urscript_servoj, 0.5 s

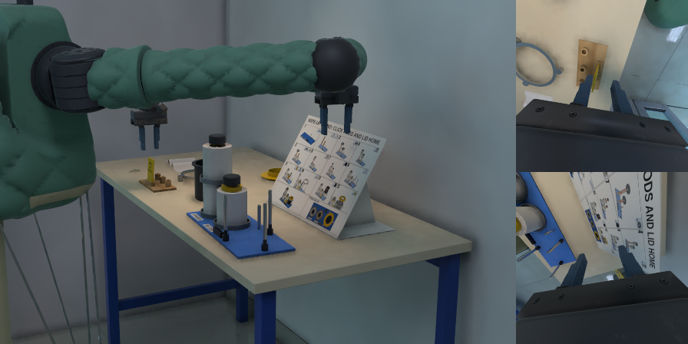R joints 98 52 -98 100 -86 87 -23, 801 -298 282, 0 0 -100, 95 -32 0, 58. L joints 98 70 -112 122 84 -76 -51, 619 379 147, -1 -1 -100, -97 24 1, 34. Torso joints 681. Base. Camera -719 -1828 697, 61 75 -24, 78 -63 0
servoj([1.7145, 0.9055, -1.7149, 1.7540, -1.4967, 1.5200, -0.4041]) # right
rq_move(120) # right
servoj([1.7049, 1.2244, -1.9573, 2.1342, 1.4710, -1.3215, -0.8963]) # left
rq_move(176) # left
set_torso([0.681])
set_base([0.000, 0.000, 0.0000])

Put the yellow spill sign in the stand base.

servoj([1.7122, 0.9056, -1.7162, 1.7545, -1.4993, 1.5169, -0.4037]) # right
servoj([1.6668, 1.2383, -1.9581, 2.0855, 1.4403, -1.2951, -0.9052]) # left
set_torso([0.684])
set_base([0.000, 0.000, 0.0005])
